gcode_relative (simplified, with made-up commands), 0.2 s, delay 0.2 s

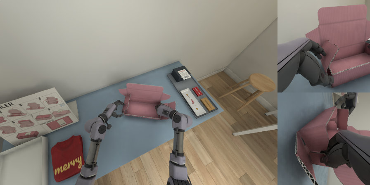R 541 -114 49, 72 8 -69, -6 100 5, 0, tips 11 43 124, 21 55 125, 5 54 125, -12 43 56, -28 40 51. L 469 165 86, 32 -54 -78, -93 -1 -38, 62, tips 15 -9 124, 24 -86 125, 5 -85 125, -11 -40 66, -27 -38 60. Base. Camera 226 9 794, 49 7 -87, 14 -99 0

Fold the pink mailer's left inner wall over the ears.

T1 G91 G1 X-0.2 Y0.3 Z-0.7 A0.0 B0.0 C0.0 S0.5
T2 G91 G1 X8.7 Y-1.3 Z-1.2
